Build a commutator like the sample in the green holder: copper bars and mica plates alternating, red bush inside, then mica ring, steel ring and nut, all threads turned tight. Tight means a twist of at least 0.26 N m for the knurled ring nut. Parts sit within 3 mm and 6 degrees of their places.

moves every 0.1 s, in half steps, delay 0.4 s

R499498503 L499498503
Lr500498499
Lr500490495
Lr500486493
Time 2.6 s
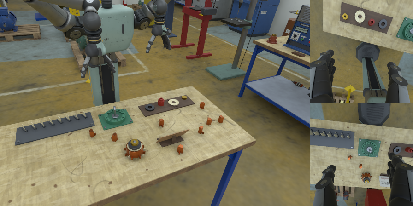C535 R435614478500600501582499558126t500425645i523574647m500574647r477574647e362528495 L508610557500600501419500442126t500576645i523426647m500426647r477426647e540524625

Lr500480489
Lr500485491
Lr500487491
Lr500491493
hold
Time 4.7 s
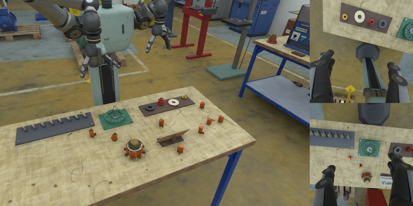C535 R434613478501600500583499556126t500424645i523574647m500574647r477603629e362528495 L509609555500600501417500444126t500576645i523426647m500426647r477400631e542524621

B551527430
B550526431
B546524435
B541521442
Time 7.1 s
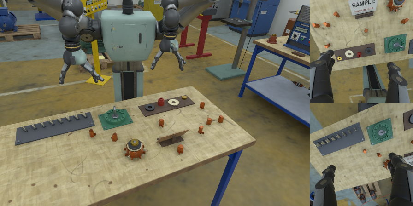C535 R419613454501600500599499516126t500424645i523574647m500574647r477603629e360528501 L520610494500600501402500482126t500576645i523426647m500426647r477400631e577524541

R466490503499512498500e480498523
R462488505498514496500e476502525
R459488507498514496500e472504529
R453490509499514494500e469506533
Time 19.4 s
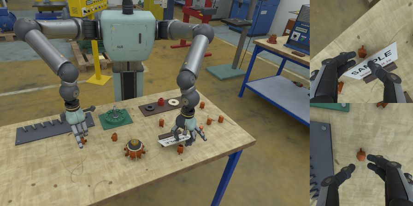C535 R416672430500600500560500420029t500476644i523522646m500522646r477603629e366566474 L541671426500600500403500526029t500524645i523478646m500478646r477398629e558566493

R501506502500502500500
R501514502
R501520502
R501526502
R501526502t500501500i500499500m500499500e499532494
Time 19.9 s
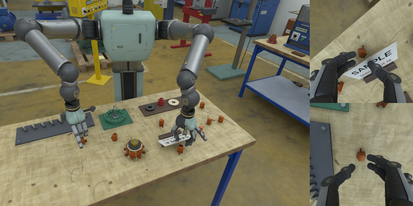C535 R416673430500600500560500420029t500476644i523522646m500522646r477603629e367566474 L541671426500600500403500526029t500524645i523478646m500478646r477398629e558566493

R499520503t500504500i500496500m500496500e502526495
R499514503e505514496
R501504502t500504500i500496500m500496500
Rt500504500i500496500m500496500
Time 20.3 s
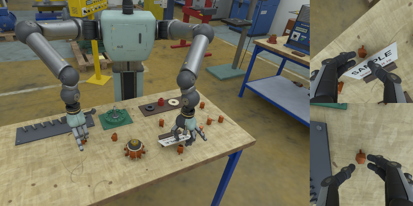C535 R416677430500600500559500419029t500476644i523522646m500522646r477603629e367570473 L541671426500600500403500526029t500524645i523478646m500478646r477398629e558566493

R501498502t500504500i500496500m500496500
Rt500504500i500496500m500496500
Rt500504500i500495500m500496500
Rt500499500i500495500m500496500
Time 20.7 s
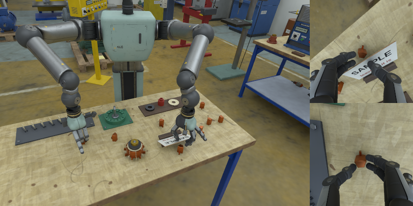C535 R416680430500600500559500419021t500480644i523518646m500518646r477603629e367572473 L541671426500600500403500526029t500524645i523478646m500478646r477398629e558566493

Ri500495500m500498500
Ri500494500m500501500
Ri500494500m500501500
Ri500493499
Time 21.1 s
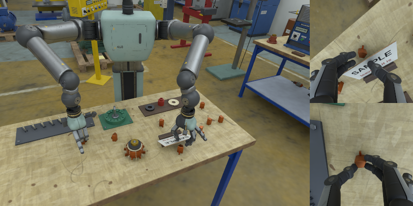C535 R416680430500600500559500419014t500483645i523515647m500514647r477603629e367572473 L541671426500600500403500526029t500524645i523478646m500478646r477398629e558566493

Ri500496499m500499500
Rt500505499i500496498m500496499r500498502
Rt500508498i500494497m500493498r500494505
Rt500509497
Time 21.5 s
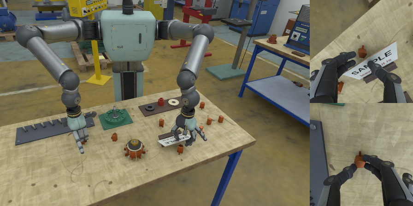C535 R416680430500600500559500419016t500480645i523510648m500514647r477603629e367572473 L541671426500600500403500526029t500524645i523478646m500478646r477398629e558566493

Rt500510496i500493497m500492497r500494505
R502488504t500510496m500491496r500494505
R503476507500496500500t500511496i500493497m500489496r500494505
R512454521499486498500i500494498r500493505
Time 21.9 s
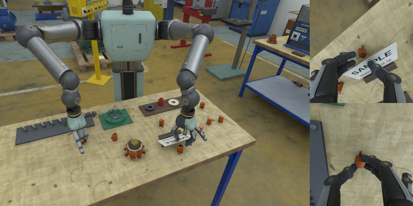C535 R416680430500600500559500419013t500482645i523506646m500513647r477600632e367572473 L541671426500600500403500526029t500524645i523478646m500478646r477398629e558566493

R521434539501474497500i500495498r500494504
R538418564502456499500t500512496i500495498m500487495
R551412587502438499500t500513495i500494497m500486494r500496502e501446515
R564418605501424497500t500515494i500493497m500484494r500496502e507444514
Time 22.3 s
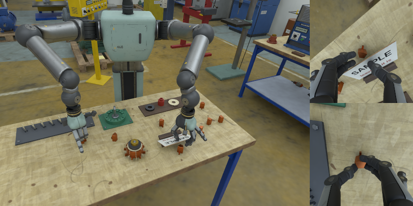C535 R416677430500600500561500421012t500483644i523504645m500513647r477593637e365569474 L541671426500600500403500526029t500524645i523478646m500478646r477398629e558566493

R568434614501418497500t500514494m500484493r500496502e515452508
R571454619501414497500t500515494i500493497m500483493r500495502e526462499
R570474617501414497500r500495502e538472491
R566488608501420497500e550480485
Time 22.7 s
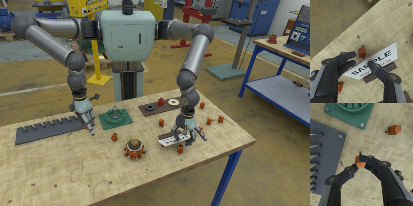C535 R425660445501600500586499449012t500484644i523504645m500514647r477587641e364558478 L541671426500600500403500526029t500524645i523478646m500478646r477398629e558566493

R560496600501428497500i500495498r500496502e551484482
R546504578503444496500e545492483
R530512552501462497500
R516522528501480497500
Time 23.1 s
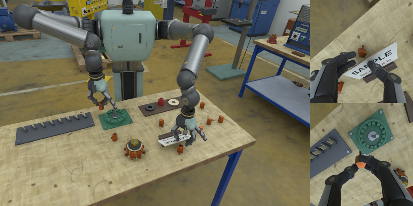C535 R440652470503600501599497510011t500485644i523502645m500514647r477581644e371551477 L541671426500600500403500526029t500524645i523478646m500478646r477398629e558566493

R506532513
R502534504m500482492
R499530503500500500500
R499520503
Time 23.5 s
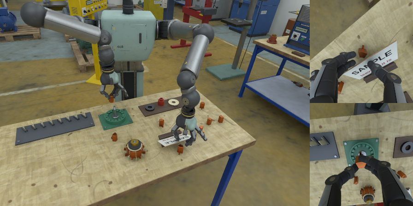C535 R449653485505600502589495545011t500485644i523502645m500514647r477578645e379551474 L541671426500600500403500526029t500524645i523478646m500478646r477398629e558566493

R501506502
hold
R499498503i500496499m500481492
hold
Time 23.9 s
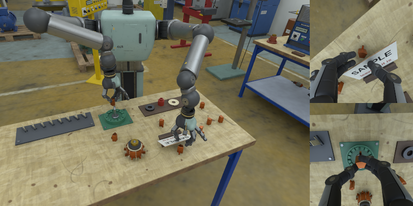C535 R449661485505600503588495546011t500485644i523502645m500514647r477578645e381556471 L541671426500600500403500526029t500524645i523478646m500478646r477398629e558566493

hold
hold
hold
hold
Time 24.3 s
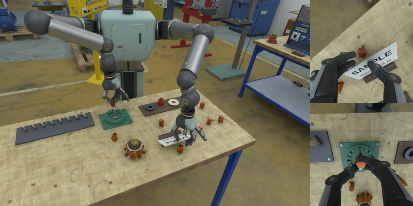C535 R449661486505600502588495546011t500485644i523503645m500514647r477578645e381556471 L541671426500600500403500526029t500524645i523478646m500478646r477398629e558566493

R499502503504500500500
R497506504506502499500
R496512502
R496518502
R499524503
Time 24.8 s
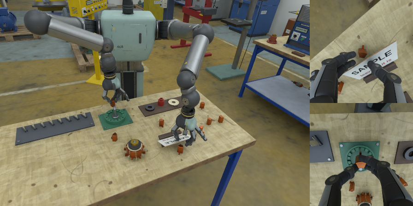C535 R449661486505600504588494546011t500485644i523502646m500514647r477578645e381556471 L541671426500600500403500526029t500524645i523478646m500478646r477398629e558566493

R500530504e512518492
R501530502
R501528502
R499522503
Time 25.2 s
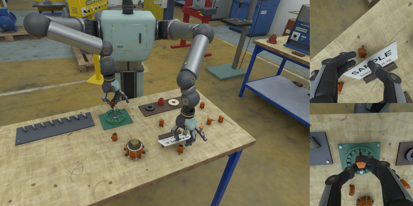C535 R449666486505600505589493545011t500485644i523502646m500514647r477578645e381560470 L541671426500600500403500526029t500524645i523478646m500478646r477398629e558566493

R499518503
R499512503
Ri500497499m500480491
R501500502
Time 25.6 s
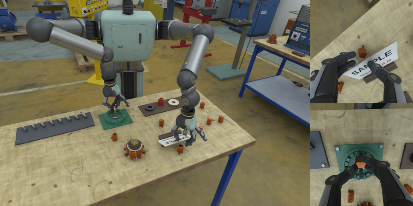C535 R449672486505600505589493545011t500485644i523502646m500514647r477578645e382564468 L541671426500600500403500526029t500524645i523478646m500478646r477398629e558566493

hold
hold
hold
R499500503t500507497i500499499m500490496 L499502503499506498500
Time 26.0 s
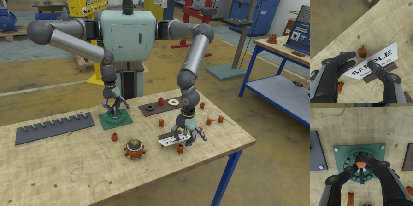C535 R449674486505600505589493545011t500485644i523503646m500514647r477578645e383565468 L541671426500600500403500526029t500524645i523478646m500478646r477398629e558566493

Rt500500499i500499500m500499500 L497508504499510498500
Rt500499500i500501500m500501500 L497516504500510500500
L499522503500508500500
Rt500499500i500502500m500501500 L499528503
R501496502i500502500 L499528503t500498499i500501500m500501500
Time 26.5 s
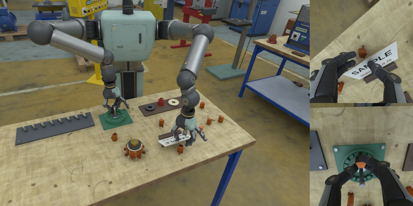C535 R449675486505600505589493545012t500484644i523503646m500514647r477578645e383566468 L541672426500600500404500529029t500524645i523478646m500478646r477398629e557567493

R501482502t500495500i500507500m500504499r500502499 L502526504t500495500i500504500m500499500
R500462500t500490500i500516500m500508499r500513493 L504530505
R501436497t500488500i500517501m500508499r500514492 L504532505t500498501i500504500
R503418496t500494500m500504500r500516490e483440524 Lt500498501i500504500m500500501
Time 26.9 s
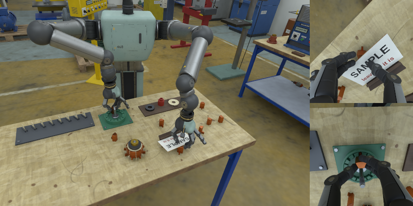C535 R449674486505600505589493545016t500482644i523504646m500516647r477578645e383565468 L540676426500600500406500533029t500523645i523478646m500477646r477398629e557569492

R501408493501498502500t500499500r500513491e479434530 Li500504500
R497410488501496502500t500503500m500499500r500510493e474444533 Li500504500
R490430469501492502500r500507494e469462528 Li500504500m500501499
R478454446501484502500t500503500e469478524 Li500504500
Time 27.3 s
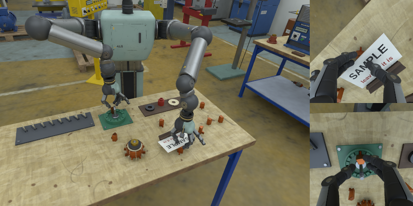C535 R448664486506600505589493545032t500473645i523518646m500523646r477589639e380557471 L540676426498600499406499534029t500521643i523482646m500474646r477398629e557570492

R464476417498476501500r500502498e468492520 Li500504500
R457490397496470502500e471500514 Li500504500m500501500
R450498382497464504500e481504507 Lt500504502i500504500m500501500
R449500380497462504500e490504503 Li500504500m500501500
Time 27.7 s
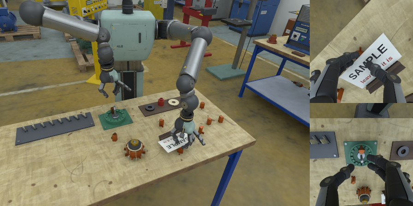C535 R446647481505600505586493550031t500474645i523522647m500523647r477600631e373548478 L539676426498600499406498534030t500520643i523487646m500473647r477398629e557570492

R448504379495462503500e502502499 Li500499500
R448508379495464503500e512502492 Lt500497500i500504498m500505499r500502501
R451516386495466503500e522508485 Lt500491498i500508496m500510497r500506505
R457524397495468504500e528514480 Lt500486496i500512494m500514496r500506505
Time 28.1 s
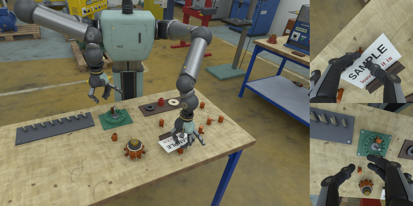C535 R436645458503600504572495569029t500476645i523522647m500523647r477602629e368548480 L539676426498600499406498534031t500520643i523491647m500472647r477398629e557570492

R468526420497474504500e527512482 Li500511495r500506505
R479522443496482502500e518520482 Lt500491498i500507497m500510498r500506505
R490514469496490502500e505526487 Lt500492499r500507505
R497506490e499518494 Lr500507504
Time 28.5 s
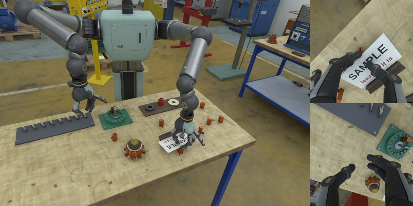C535 R424648433502600502551498586029t500476645i523522647m500523647r477602629e372550477 L539677426498600499406498534030t500520642i523493645m500473646r477401632e557570492

R504502498 Lr500506504
Lr500506504
Lr500506503
Li500505498r500503502
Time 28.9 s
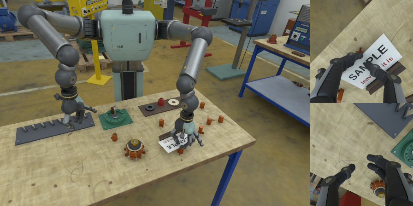C535 R419652422500600500541499591029t500476645i523522647m500523647r477602629e373554475 L540677426498600499406499534026t500518641i523495644m500474646r477409638e557570492

hold
Lr500501500
R504500500
R505500497
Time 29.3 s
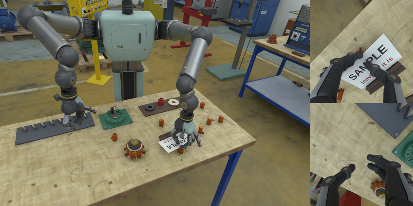C535 R419652422500600500541500591029t500476645i523522647m500523647r477602629e373554475 L540677426498600499406499533026t500518641i523495644m500474646r477416642e557570492

hold
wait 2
L506518508
L501506511
L485480519503494496500
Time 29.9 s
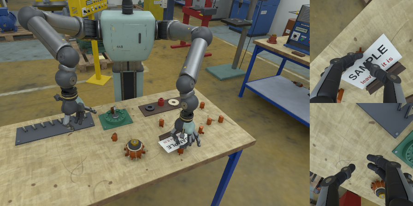C535 R420652422500600500541500591029t500476645i523522647m500523647r477602629e374554475 L540677426498600499406499533026t500518641i523495644m500474646r477418643e557570492

L461450530503490496500t500498501i500502500m500505499r500498500
L431422542501484497500r500496498
L410416557501478497500t500500501i500501501m500500501r500495498
L417442553501478497500t500506503i500496503m500498502r500482487
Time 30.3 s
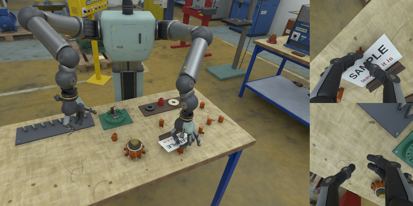C535 R420653421500600500541500591029t500476645i523522647m500523647r477602629e374554475 L539676427499600500405499532017t500514641i523497643m500480645r477418643e557568493

L456476528i500498503m500501502
L492498506m500502501
Lm500504500
Li500501500m500505500
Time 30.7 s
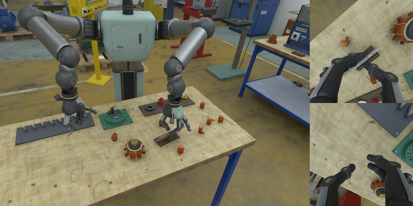C535 R420652422500600500541500591029t500476645i523522647m500523647r477602629e373554475 L522660437501600500402501518016t500514643i523498645m500481645r477410639e557558495

Lm500505500
Lm500505500
Lm500505500
Lm500505500
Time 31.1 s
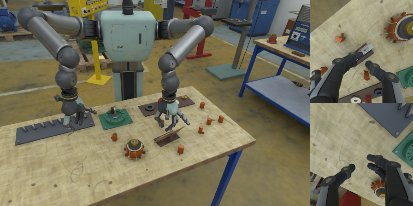C535 R420653421500600500541500591029t500476645i523522647m500523647r477602629e374554475 L521660437501600501401501517018t500519645i523495647m500483646r477398629e557558495

Lm500505500
Lm500505500
Lm500505500
Lt500496499i500503499m500502499
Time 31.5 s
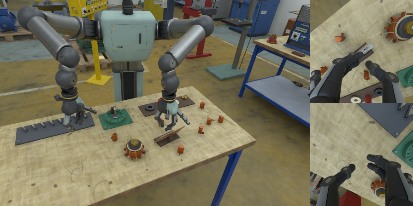C535 R420652421500600500541500591029t500476645i523522647m500523647r477602629e373554475 L521660437501600501401501517013t500519645i523496647m500489647r477398629e557558495

Lt500489496i500508496m500506496r500505504
Lt500497500i500499500m500502500r500499500
Lt500497501i500497501
R504494505 L504494500t500502502i500485502m500489502
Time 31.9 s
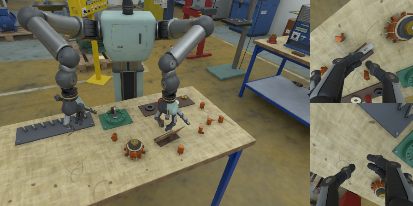C535 R420652421500600500541500591029t500476645i523522647m500523647r477602629e374554475 L521660437501600501401501517007t500519645i523496647m500494647r477398629e557558495

R512486507 L512486497500502500500t500505501i500484501m500486501
R528484513 L525484488500504500500t500509500i500484500m500484500
R552492524 L550490474498508501500t500509500i500488500m500488500
R578510533 L569500464498510501500
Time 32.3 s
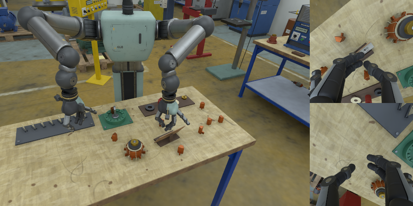C535 R420652421500600500541500591029t500476645i523522647m500523647r477602629e374554475 L521660437501600501401501517002t500514645i523495646m500495646r477398629e557558495

R603532543 L576510459499512503500
R617552548e576526468 L567526463499512503500
R614568547e585536468 L548544475498508501500
R596572542 L525550488499504498500
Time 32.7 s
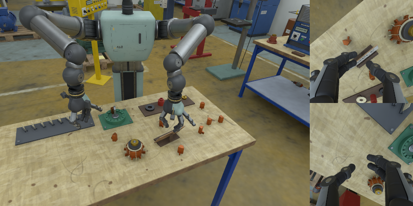C535 R430651426500600500541500591029t500476645i523522647m500523647r477602629e378554473 L530658432501600500403501522026t500522645i523479646m500479646r477398629e558558496

R569562533 L508548498499502498500
R544542521 L499534503
R519522511 L497518504
R504508505 L499506503
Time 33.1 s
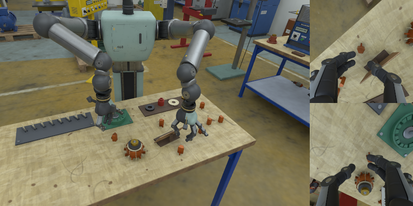C535 R454665435499600500541500591029t500476645i523522647m500523647r477602629e394561467 L541666426500600501404500529029t500524645i523477647m500477647r477398629e557564494

hold
hold
hold
hold
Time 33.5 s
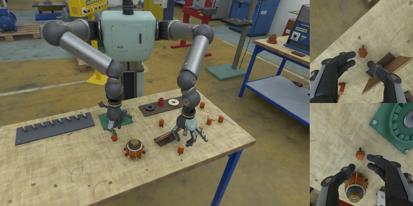C535 R460671438500600500541500591029t500476645i523522647m500523647r477602629e400565465 L542672426500600500404500529029t500524645i523477647m500477647r477398629e557567493

R499498503
R497496504
R495496504
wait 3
R498504501498504501500
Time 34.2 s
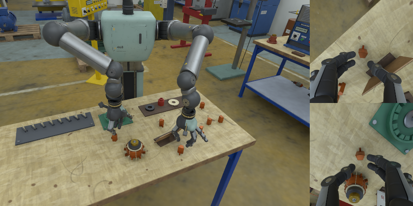C535 R460671438500600500541500591029t500476645i523522647m500523647r477602629e399565465 L542672425500600500404500529029t500524645i523477647m500477647r477398629e557567493

R497508499498506501500
R497516499500504500500
R498524501
R499528503
R499528503t500501500i500498500m500498500
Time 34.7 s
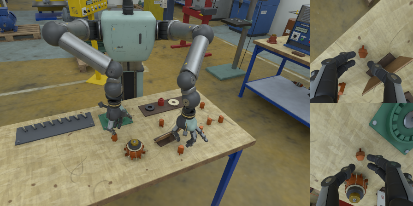C535 R460672438500600500542500591029t500476645i523522647m500523647r477602629e399565465 L542672425500600500404500529029t500524645i523477647m500477647r477398629e557567493

R499522503t500504500i500495500m500495500
R499516503
R499508503t500504500i500495500m500495500
Rt500504500i500495500m500495500
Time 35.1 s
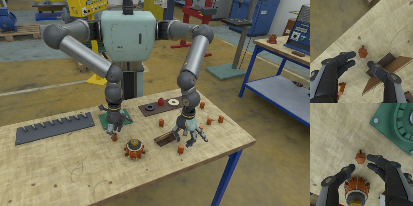C535 R460677438500600500544500590029t500476645i523522647m500523647r477602629e400569464 L541672425500600500404500529029t500524645i523477647m500477647r477398629e557567493

Rt500504500i500495500m500495500
Rt500504500i500500499m500495500
Rt500501501i500501500m500495500
Rt500499500m500498500
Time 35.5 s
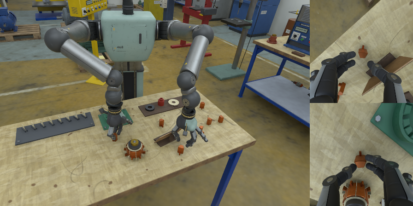C535 R460681438500600500544500590020t500480645i523517647m500518647r477602629e400571464 L541672425500600500404500529029t500524645i523477647m500477647r477398629e557567493

Rt500505498i500493498m500496498r500498502
Rt500511496i500489497m500492497r500494505
Rt500512495m500491496r500494505
Rt500512495i500494498m500491496r500494505
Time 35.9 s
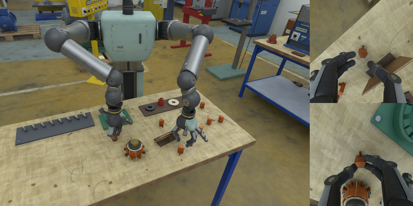C535 R460681438500600500544500590014t500482645i523516647m500513647r477602629e400571464 L542672425500600500404500529029t500524645i523477647m500477647r477398629e557567493

Rm500490496r500494505
Rr500493505
Rt500511496i500494498m500489496r500493505
Rt500512496r500493504
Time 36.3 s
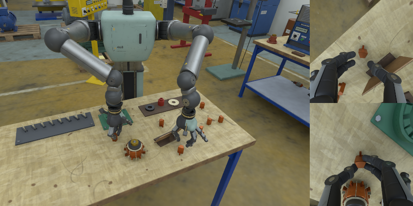C535 R460681438500600500544500590011t500484644i523511646m500513646r477597633e400571464 L542672425500600500404500529029t500524645i523477647m500477647r477398629e557567493

R498496501r500493504
R499488503
R497476508500498500500r500494503
R492456524500486500500e490466507
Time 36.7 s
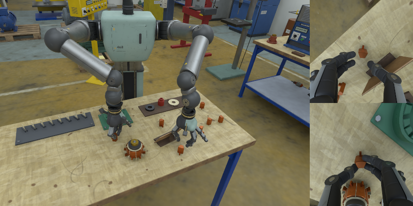C535 R460681438500600500544500590011t500484644i523511646m500513646r477590639e400571464 L541672425500600500404500529029t500524645i523477647m500477647r477398629e557567493

R486436545501472502500m500488495r500495502
R475420572503454501500t500513494i500492497m500487494r500496502
R467418598505438502500t500514494i500491497m500485494
R462436614507428501500t500515493i500490496 L497498504
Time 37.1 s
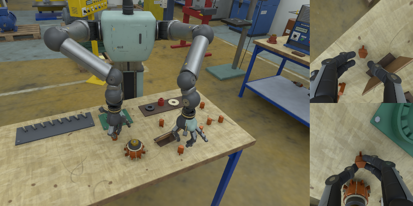C535 R459677439500600500542500591011t500485644i523512646m500513647r477583643e398567465 L542672425500600500404500529029t500524645i523477647m500477647r477398629e557567493

R462460618507422501500e463458525
R466488605507430501500e475474517
R473508582505446502500e487494506
R484514554504466500500e496504500
